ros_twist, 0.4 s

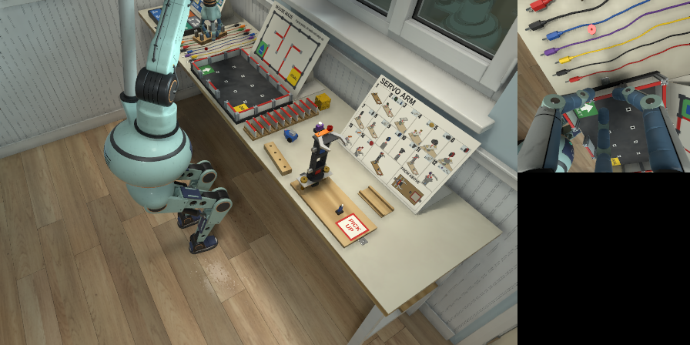R 343 467 881, -1 -1 -100, 75 -67 0, 30, tips 0 -23 147, 20 11 147, -20 11 147. Base. Camera -188 -1098 1734, 30 59 -75, 90 -44 2

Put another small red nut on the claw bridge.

twist: {linear: {x: -0.006, y: 0.206, z: -0.050}, angular: {x: -0.01, y: -0.01, z: 0.30}}
gripper: {position: 0.031}
thumb: {thumb_x: 0.000, thumb_y: 0.000, thumb_z: 0.000}
index: {index_x: 0.000, index_y: 0.000, index_z: 0.000}
middle: {middle_x: 0.000, middle_y: 0.000, middle_z: 0.000}
cmd_vel: {linear: {x: 0.000, y: 0.000}, angular: {z: 0.000}}
